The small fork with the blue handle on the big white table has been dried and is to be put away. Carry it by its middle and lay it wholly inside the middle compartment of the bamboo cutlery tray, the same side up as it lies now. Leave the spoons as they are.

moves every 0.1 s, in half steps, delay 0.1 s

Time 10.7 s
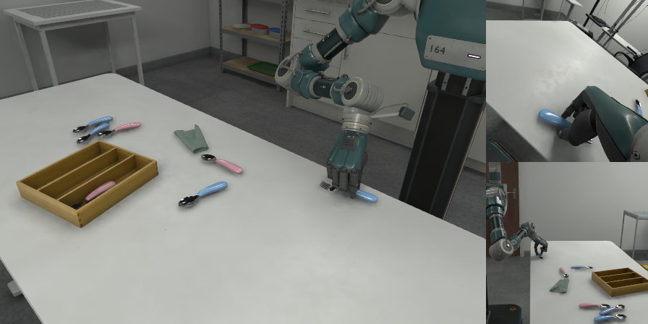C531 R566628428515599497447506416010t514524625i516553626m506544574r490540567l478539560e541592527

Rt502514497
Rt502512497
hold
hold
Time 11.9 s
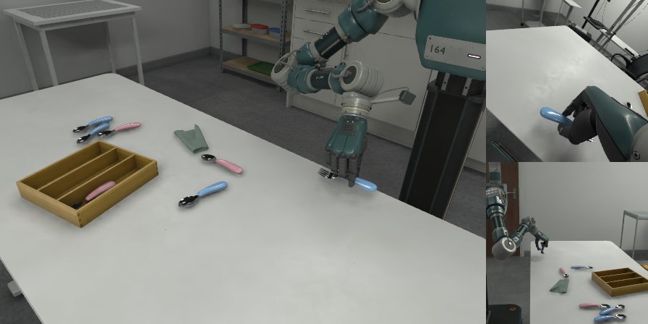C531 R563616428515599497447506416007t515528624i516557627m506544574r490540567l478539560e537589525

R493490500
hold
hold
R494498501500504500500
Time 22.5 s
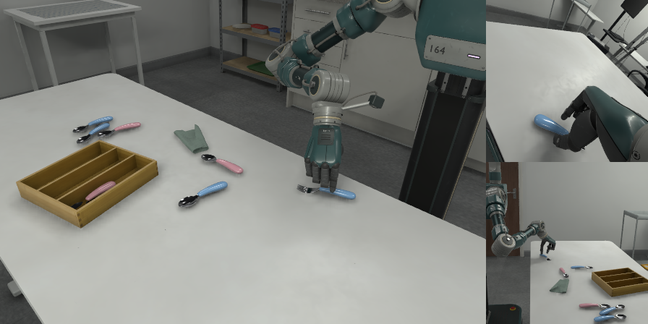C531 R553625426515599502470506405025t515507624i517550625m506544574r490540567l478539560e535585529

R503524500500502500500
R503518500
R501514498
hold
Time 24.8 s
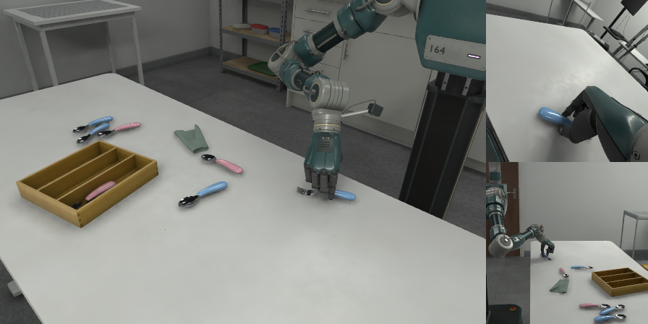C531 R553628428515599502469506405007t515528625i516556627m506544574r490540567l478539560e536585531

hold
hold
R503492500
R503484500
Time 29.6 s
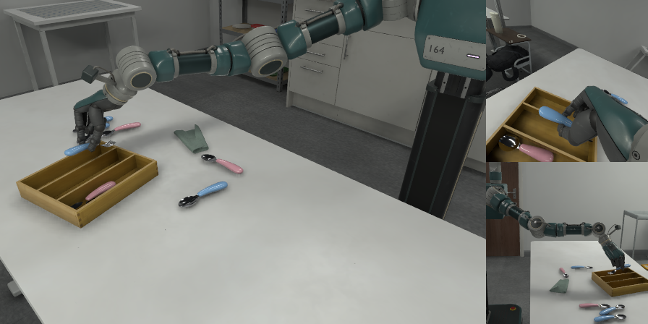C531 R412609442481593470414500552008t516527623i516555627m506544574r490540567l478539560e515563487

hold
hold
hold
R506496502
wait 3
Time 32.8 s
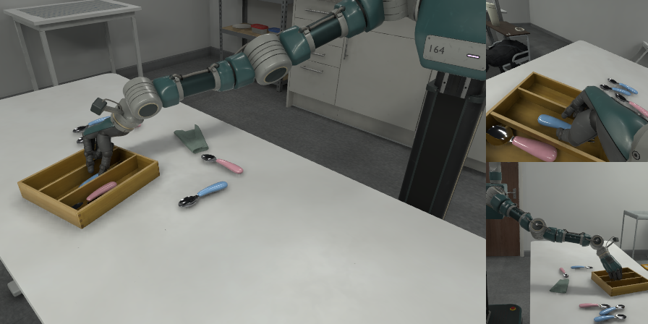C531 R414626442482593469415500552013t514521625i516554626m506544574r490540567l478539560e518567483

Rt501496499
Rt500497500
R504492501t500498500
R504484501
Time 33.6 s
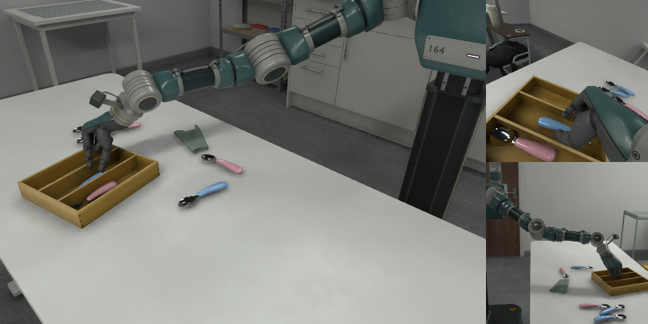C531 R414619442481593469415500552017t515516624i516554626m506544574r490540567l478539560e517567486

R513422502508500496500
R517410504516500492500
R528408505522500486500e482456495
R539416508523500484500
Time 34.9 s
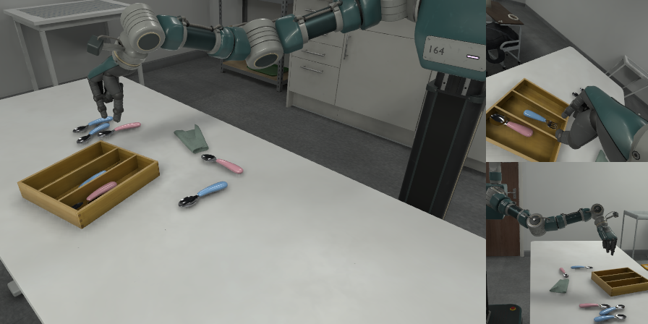C531 R425591446495599490415501553018t515516624i516554626m506544574r490540567l478539560e513559491

hold
Rt500496501i499509502m500500504r500500501
Rt500488502i500525503m499503521r500498512l501499504
Rt500479500i502540500m498525542r498508537l501501525
Rt500478498i504538497m498548543r496545552l498524545
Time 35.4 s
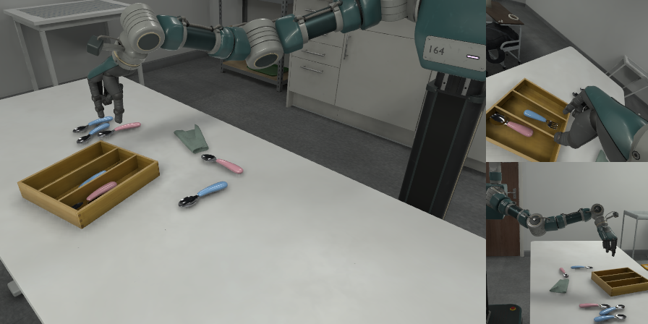C531 R425591446495599490415501552045t515504626i516580629m505549600r490538584l479536569e513559491

Rt500484497i505526495m499556525r497561539l492559537
Rm500532509r499549514l490562514
Rm500518500r501525500l496538496
Rr501512498l500513494
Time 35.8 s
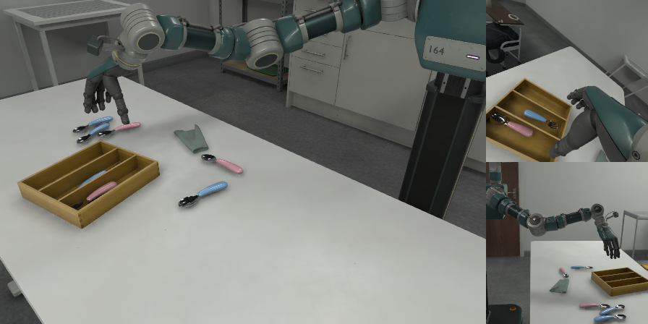C531 R425591446495599490415501552096t515488623i521605624m504602626r487600623l470601605e513559491

Rl502504498
hold
hold
hold
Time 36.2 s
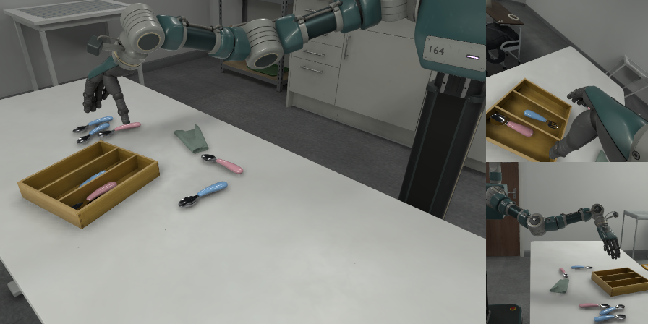C531 R425591446495599490415501552096t515488623i521605624m504607625r488607621l472604602e513559491

hold
hold
hold
hold
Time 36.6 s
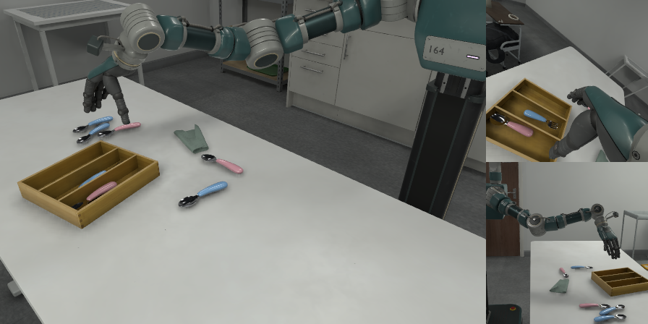C531 R425591446495599490415501552096t515488623i521605624m504607625r488607621l472604602e513559491

hold
hold
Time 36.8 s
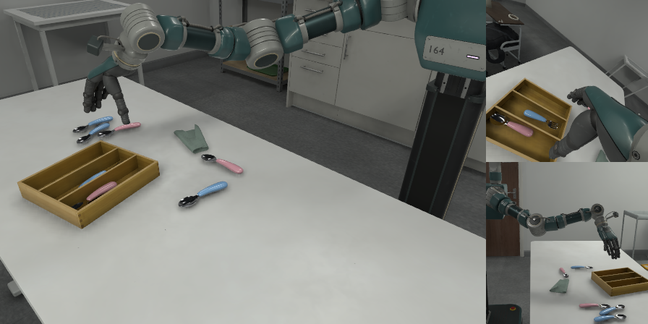C531 R425591446495599490415501552096t515488623i521605624m504607625r488607621l472604602e513559491

hold
hold
hold
hold
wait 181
done
